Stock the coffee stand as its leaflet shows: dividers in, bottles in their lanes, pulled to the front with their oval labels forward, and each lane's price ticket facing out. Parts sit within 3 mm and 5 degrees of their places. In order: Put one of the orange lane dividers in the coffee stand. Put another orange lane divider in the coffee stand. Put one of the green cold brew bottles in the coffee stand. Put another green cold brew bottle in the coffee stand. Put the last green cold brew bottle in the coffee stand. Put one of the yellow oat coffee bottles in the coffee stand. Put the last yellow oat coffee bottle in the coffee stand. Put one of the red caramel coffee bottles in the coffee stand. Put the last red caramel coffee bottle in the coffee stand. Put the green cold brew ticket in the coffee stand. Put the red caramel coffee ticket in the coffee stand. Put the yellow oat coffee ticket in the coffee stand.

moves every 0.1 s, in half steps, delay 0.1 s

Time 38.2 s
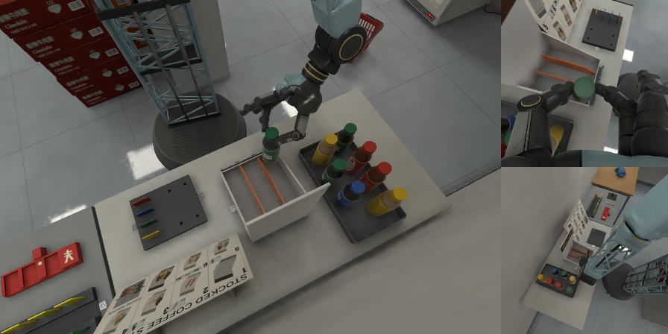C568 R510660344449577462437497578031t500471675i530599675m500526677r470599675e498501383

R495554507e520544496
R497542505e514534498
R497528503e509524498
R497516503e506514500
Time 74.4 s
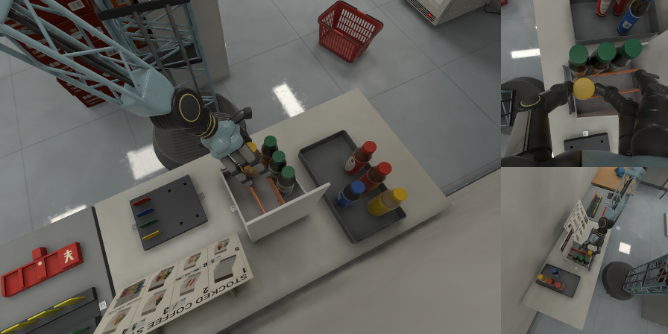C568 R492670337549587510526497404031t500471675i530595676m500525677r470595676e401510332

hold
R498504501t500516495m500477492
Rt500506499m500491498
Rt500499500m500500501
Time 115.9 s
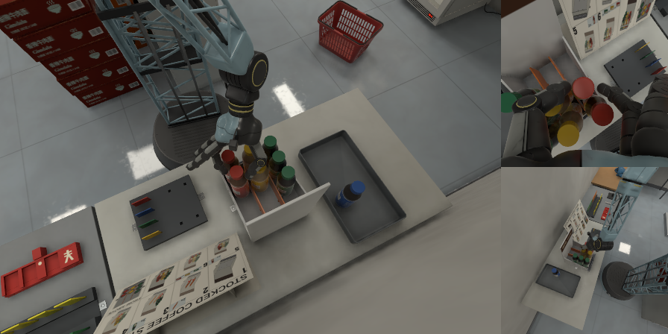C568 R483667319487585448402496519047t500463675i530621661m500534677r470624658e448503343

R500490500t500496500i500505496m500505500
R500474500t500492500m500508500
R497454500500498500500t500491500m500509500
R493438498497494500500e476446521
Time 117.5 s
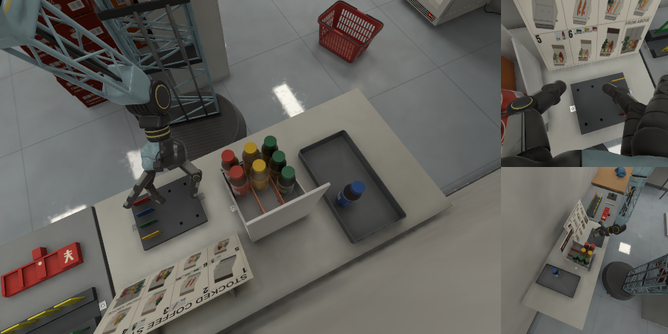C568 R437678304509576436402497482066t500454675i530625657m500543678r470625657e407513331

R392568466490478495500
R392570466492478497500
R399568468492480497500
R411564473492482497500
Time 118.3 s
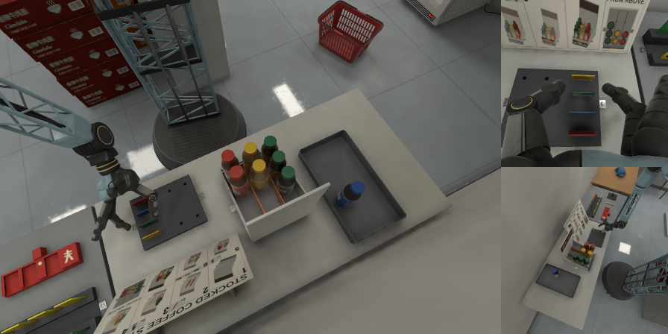C568 R403703293529569433409498458066t500454675i530625657m500544678r470625657e366541331

R497506500500500500500
hold
hold
hold
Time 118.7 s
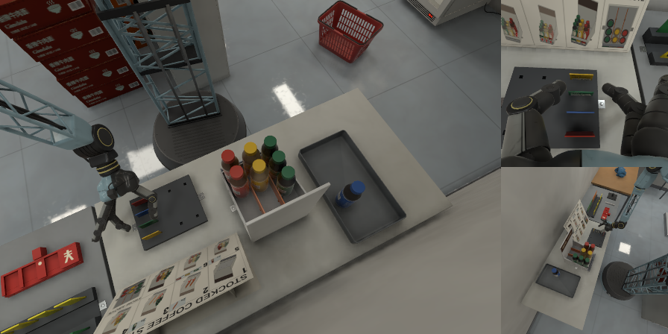C568 R403705293529568433409498458066t500454675i530625657m500544678r470625657e365543331

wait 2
R503500500
hold
R501500502
hold
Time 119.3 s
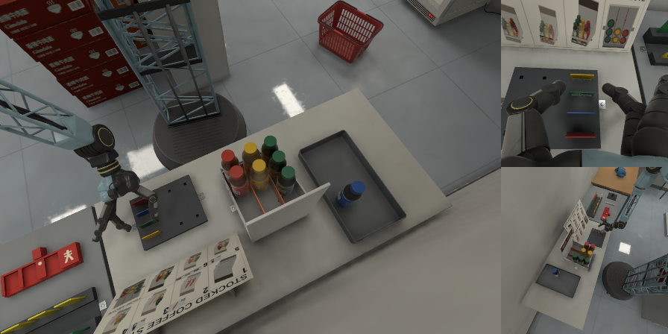C568 R403705293529569433409498458066t500454675i530625657m500544678r470625657e366543331

hold
R501510502
R503522503
R503532503
R501538502
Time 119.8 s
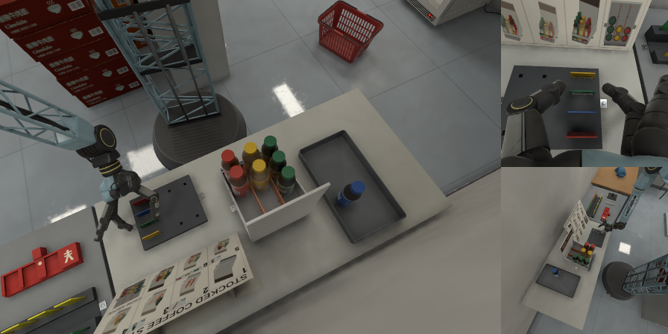C568 R403707293529569433409498458066t500454675i530625657m500544678r470625657e366546330

R501534502
R500522500
R501512502
hold
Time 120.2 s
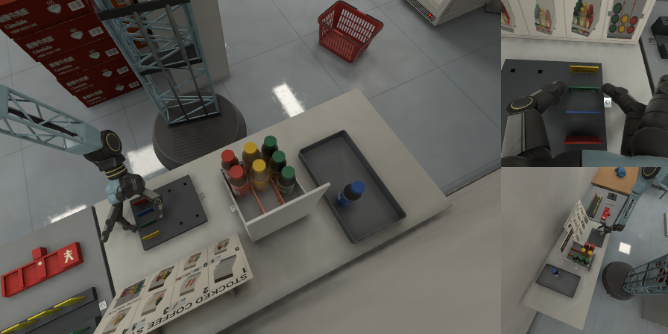C568 R404714294529568433409498458066t500454675i530625657m500544678r470625657e365553330

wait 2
Rt500503500m500496500
Rt500505500m500495500
Rm500495500
Rt500505500m500495500
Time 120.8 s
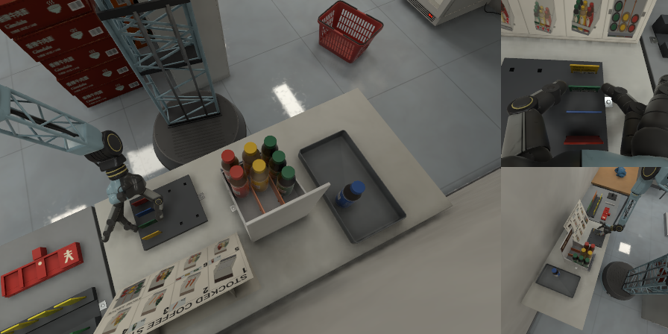C568 R404714294529569433409498458062t500456676i530625657m500541678r470625657e366553330

Rt500505500m500495500
Rt500500501m500499500
Rt500502500i500499501m500495499r500499501
Rt500505499i500495504m500491498r500495504
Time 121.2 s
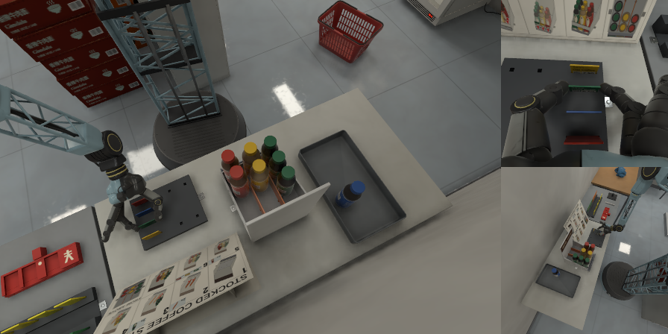C568 R404714294529569433409498458056t500459676i530625657m500538678r470625657e366553330

R500490500i500493506m500491498r500491508
R500476500t500507499i500493506m500491498
R500462500i500492506r500492506
R501456502i500492506r500492506
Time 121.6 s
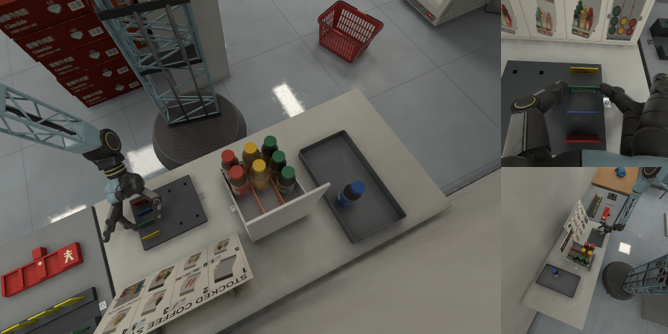C568 R404711294529568433409498458054t500460676i530618663m500537678r470617664e365551330

R511460509i500492506r500492506
R525470526i500492505r500492505e520476496
R548480546i500492505r500496502
R567490566
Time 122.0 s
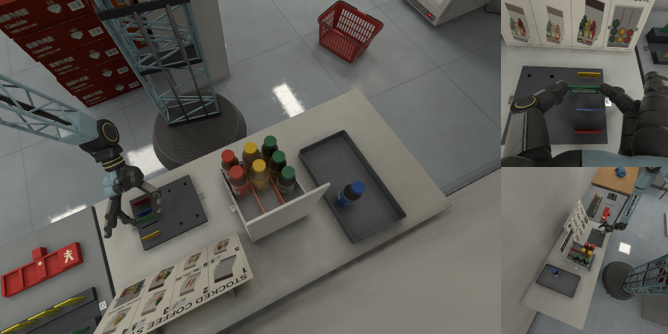C568 R407703298529569433409497458053t500460676i530608670m500537678r470606671e367543330

R579494580i500494503r500496502
R586496587r500494503
R588498588i500495502r500493504e559532483
R591498588i500495502r500495503e566542485
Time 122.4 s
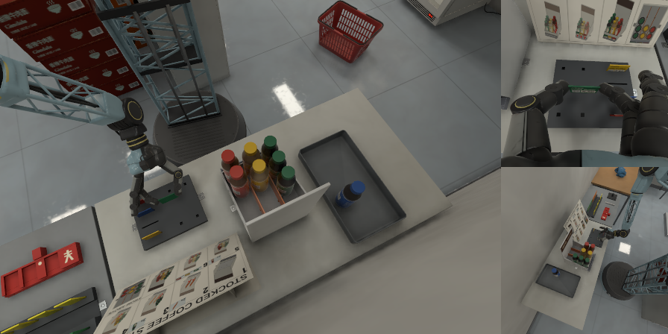C568 R425701315529569433409498458053t500460676i530601674m500537678r470602673e377546327

R590498589i500495502r500496502e563548488
R588498588e566552491
R590498586
R591498585
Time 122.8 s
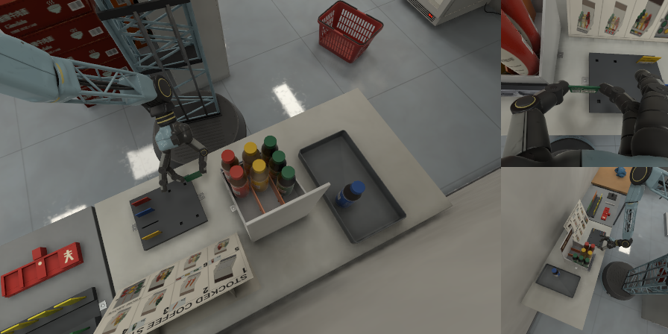C568 R444701334529569433409497458053t500460676i530596676m500537678r470597676e391556325

R592498582i500499501r500498500
R595496579
R599496576
R604498569502500499500
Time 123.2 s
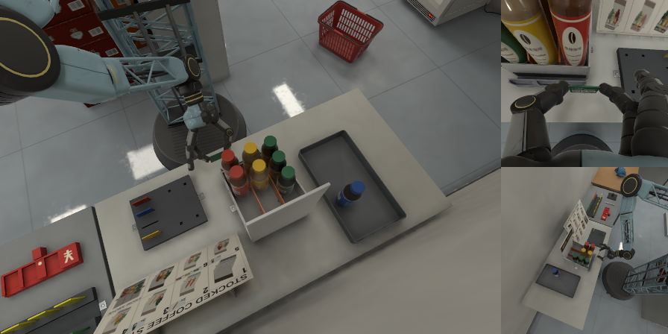C568 R465700352529569433409497458053t500460676i530595676m500537678r470595676e407569325

R604498553
R601496532
R594500514
R587506499
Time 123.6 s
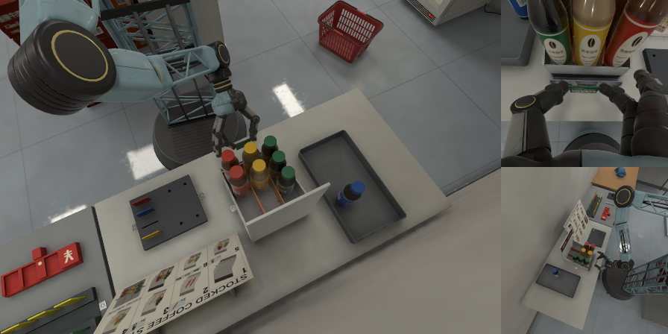C568 R487700361528569433409498459053t500460676i530595677m500537678r470595676e424579328

R568510497
R540512497
R514512498
R504508499
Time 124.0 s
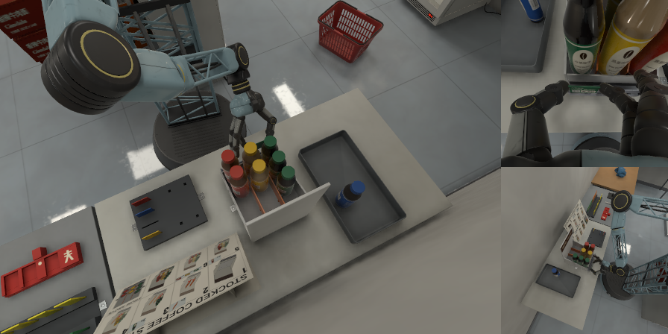C568 R500702361528569433409497459053t500460676i530595677m500537678r470595676e433581330

R502504499
hold
R500500500
hold
hold
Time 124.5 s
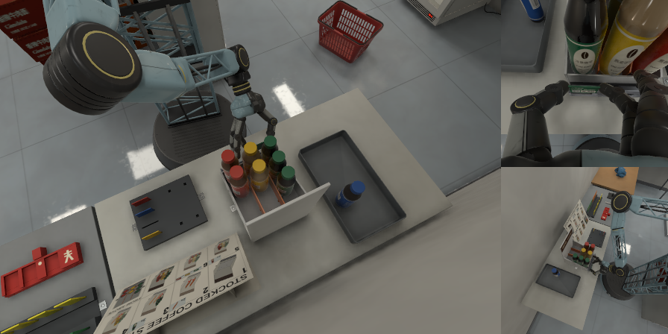C568 R500703361529569433409498458053t500460676i530595677m500537678r470595676e433582330

hold
R503502500
R504504499499500498500
R504504499
hold
R500504500
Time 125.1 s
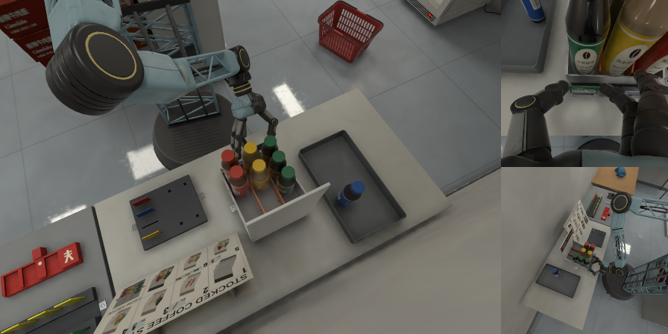C568 R501704360529568433409498458053t500460676i530595677m500537678r470595676e434583331

R502508499
R503512497
R500516497
R499520498
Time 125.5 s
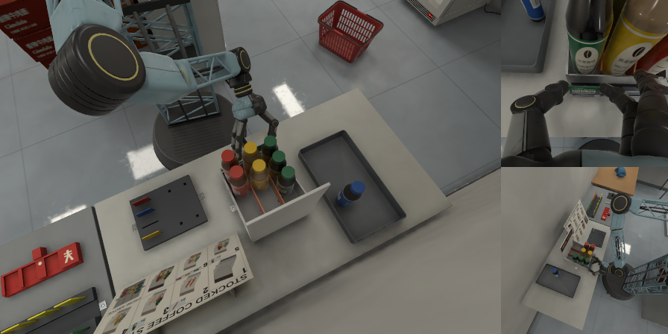C568 R501705360529568433409498458053t500460676i530595677m500537678r470595676e434584331

R498522501
R500522500
R500520500
R500512500
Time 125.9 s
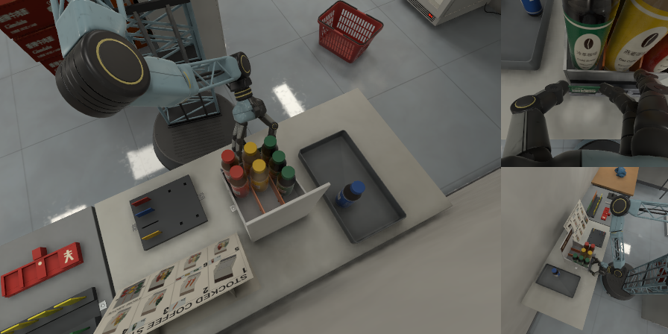C568 R501710360529568433409498458053t500460676i530595677m500537678r470595676e435587332

hold
hold
Rt500505499i500499500m500493499
Rt500502500m500498500
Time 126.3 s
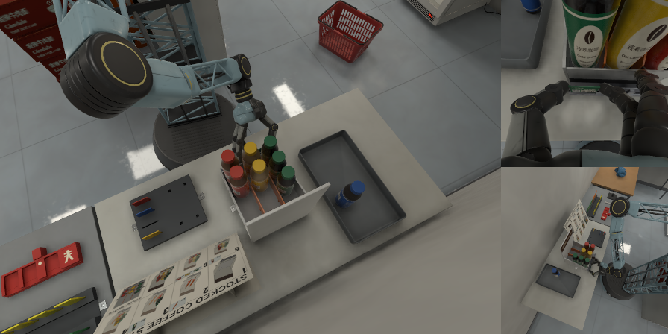C568 R501712360529568433409498459053t500460676i530596676m500537678r470595676e435589333

Rt500499500i500500501m500501500
Ri500500501
Rt500499500
Rt500499500i500501499m500501500
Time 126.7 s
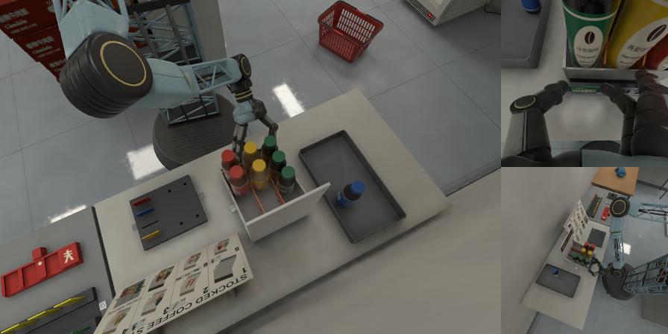C568 R501712360529568433409498459056t500459676i530596677m500539678r470595676e435589333

Rt500496500i500502499m500503500r500502499
Rt500496500i500502498m500504500
Rt500497500m500503500
Rt500499500m500501500
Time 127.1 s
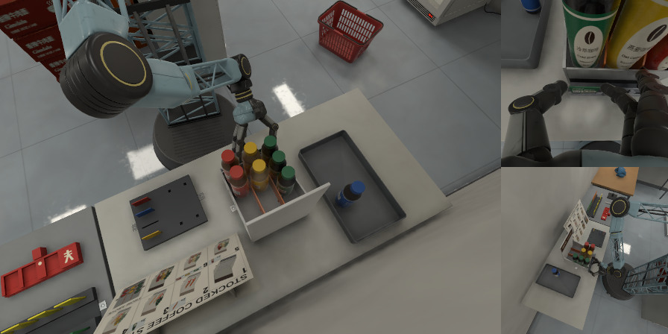C568 R501712360529568433409498459062t500456676i530597676m500541678r470596675e435589333

hold
hold
R500484500t500499500i500511494m500502500r500511495
R498470501i500515491r500516491
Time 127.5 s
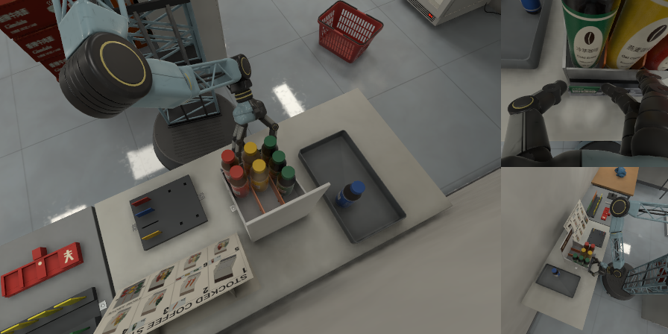C568 R501711360529568433409498458063t500455676i530598675m500542678r470597675e435588332

R492466499i500521486r500516490
R482470497497500500500i500517488r500516489
R457478490r500513490
R429488485499500498500i500506496
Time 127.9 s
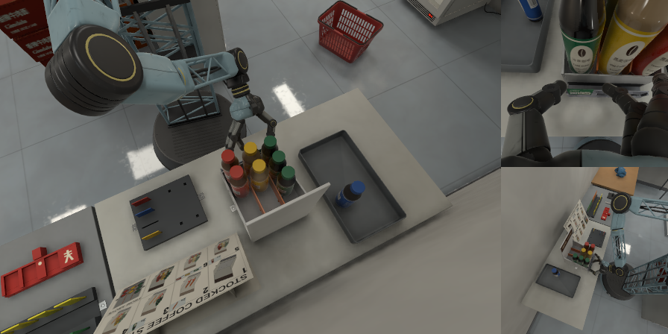C568 R498704360530568432409498458065t500455676i530620660m500543678r470617663e433584331

R404494480496500498500r500505496
R388498477496500498500i500501499
R381502475496500498500
R379502472496500498500i500502498e428478490
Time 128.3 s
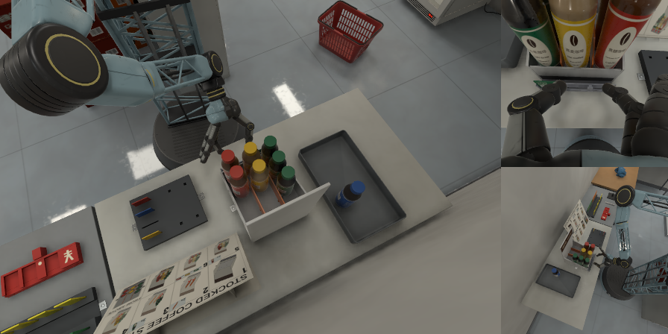C568 R477703355530566431409498458065t500455676i530623659m500543678r470625657e420579327

R381502465496500498500e430472492
R384504460i500504496e427470494
R386504456496502501500e428472496
R387502452494502500500e426468497
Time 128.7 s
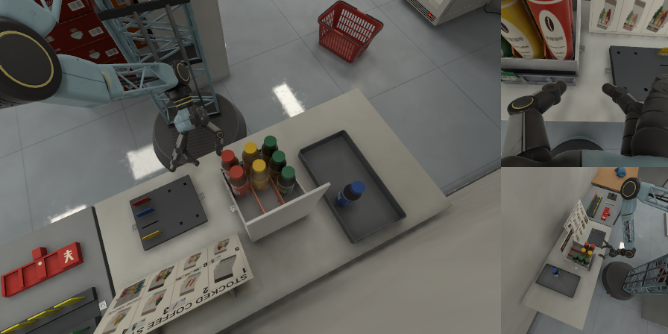C568 R451704347531564430409498458065t500455676i530622659m500543678r470624657e404573325

R391500446e430464502
R391502444497500500500e432460503
R394502438496500498500e437460504
R396502437
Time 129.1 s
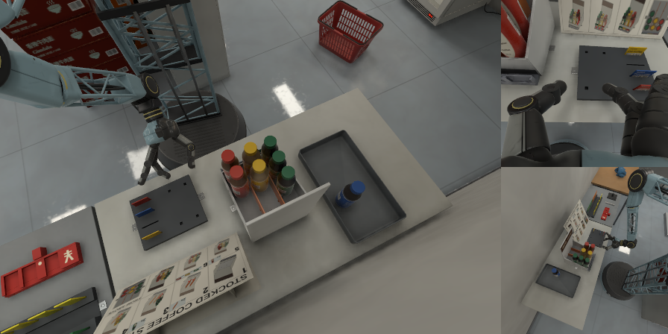C568 R427704335532561428409498458065t500455676i530622659m500543678r470624657e388565326

R396502434497500500500
R399502434496500498500e444472511
R410500438496502498500e455474509
R423502447e465480509
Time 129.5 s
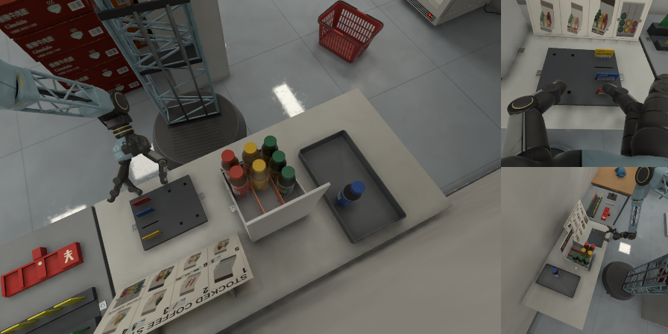C568 R404704321533559426409499458065t500455676i530622659m500543678r470624657e375558328

R447502463498500501500
R468498478
R485498489
R493500495
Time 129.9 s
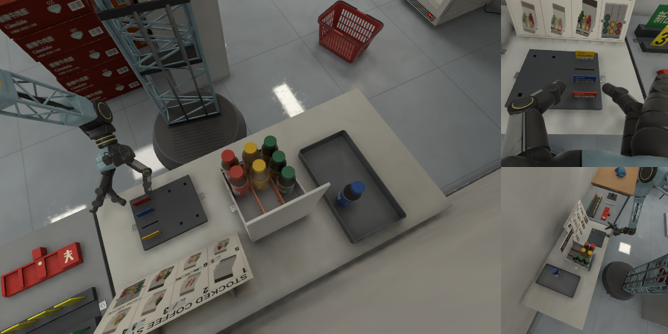C568 R394705314533558425409498458065t500455676i530622659m500543678r470624657e369555329

hold
hold
hold
R502512499
R502524496
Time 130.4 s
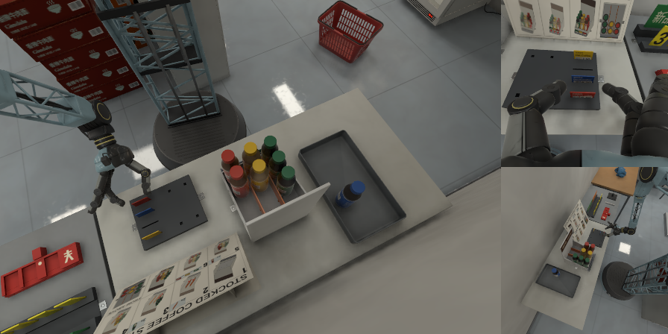C568 R394705314533558425409498458065t500455676i530622659m500543678r470624657e369555329

R500534494499502498500
R500538494
R502534499
R500522500
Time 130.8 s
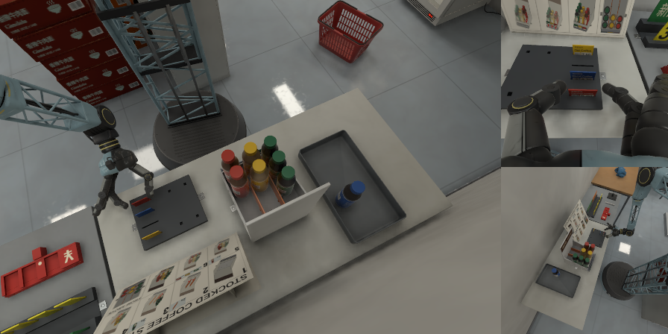C568 R394712313533557425409498459065t500455676i530622659m500543678r470624657e368562330

R498512501
hold
R500500500
hold
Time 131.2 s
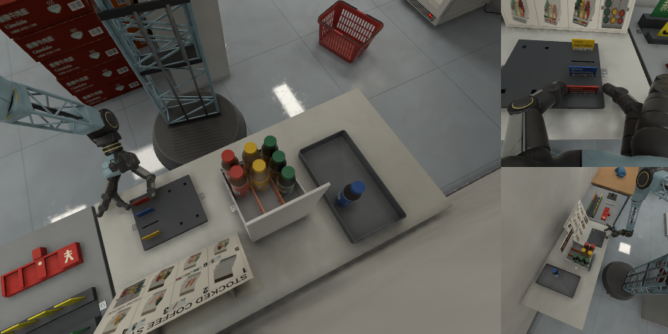C568 R394715313533557425409498459065t500455676i530622659m500543678r470624657e368565330

Rt500502500i500503497m500498500
Rt500505500m500495500
hold
Rt500505500i500503497m500495500
Rt500501500m500495500
Rt500502500m500498500
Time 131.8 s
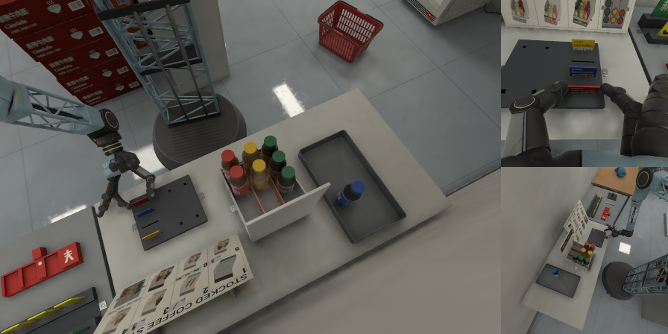C568 R394715313533557425409498459057t500458676i530621660m500539678r470624657e368565330

Rt500505499i500501499m500494499r500496503
Rt500506499i500496503m500492498r500493506
R500498500i500493505r500492506
R500484500t500507499i500493505m500491499r500492506
